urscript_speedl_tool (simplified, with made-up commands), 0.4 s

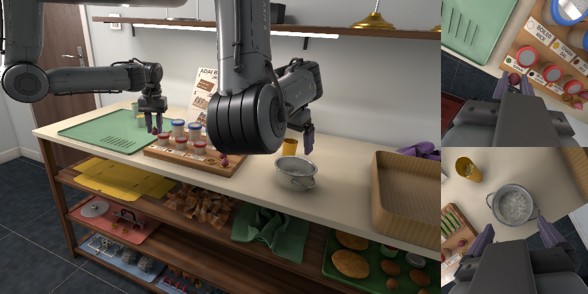R 227 331 730, 25 94 23, 66 0 -75, 94. L -232 385 936, 0 100 0, 100 0 -5, 27. Base. Camera 1289, 1 43 90, 100 -3 0

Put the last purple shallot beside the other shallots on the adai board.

right: speedl(in_tool([0.000, 0.000, 0.000, 0.00, 0.00, 0.00]), a=5)
right: rq_move(0)
left: speedl(in_tool([-0.098, 0.245, -0.025, 0.01, -0.01, 0.61]), a=5)
left: rq_move(191)
set_base([0.000, 0.000, 0.000])
